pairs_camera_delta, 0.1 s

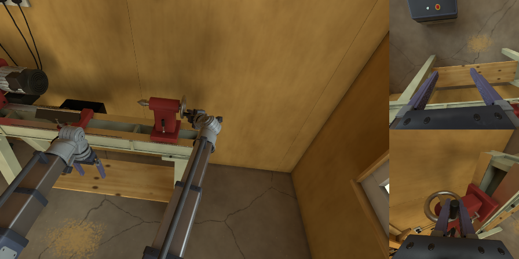R -27 -73 986, -36 -25 90, -10 97 23, 18. L -425 186 875, -5 70 71, -99 -11 4, 80. Camera 1678, 5 -70 -71

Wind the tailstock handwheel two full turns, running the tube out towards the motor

R: position x=+1 y=+2 z=-6 rotation rx=+0.5 ry=+0.0 rz=-0.1 grip=-4 | L: position x=+0 y=+0 z=-1 rotation rx=+0.1 ry=+0.0 rz=+0.0
